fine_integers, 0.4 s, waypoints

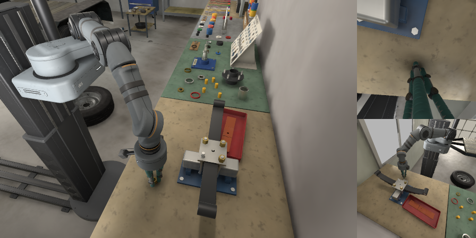R 477 -194 14, -1 0 -100, 81 -58 -1, 18. Base. Camera 633 -539 669, -14 72 -68, 98 21 2
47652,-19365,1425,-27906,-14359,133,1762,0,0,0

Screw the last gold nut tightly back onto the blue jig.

53574,-17532,11566,-24010,-20231,183,951,3,2,0
